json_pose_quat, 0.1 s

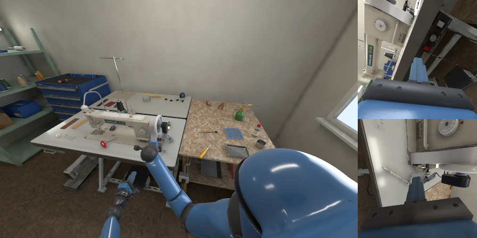R 629 -227 864, 65 -39 -65, 55 -33 76, 0. L 624 -49 725, 77 -63 -12, -25 -11 -96, 0. Camera 103 -49 1456, 68 -46 -57, -56 -83 0
{"right": {"position": [0.629, -0.227, 0.864], "rotation": [0.366, 0.790, 0.445, 0.208], "gripper": 0.000}, "left": {"position": [0.624, -0.049, 0.725], "rotation": [0.209, -0.403, 0.632, -0.628], "gripper": 0.000}}

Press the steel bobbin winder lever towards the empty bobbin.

{"right": {"position": [0.629, -0.227, 0.863]}, "left": {"position": [0.624, -0.049, 0.719]}}
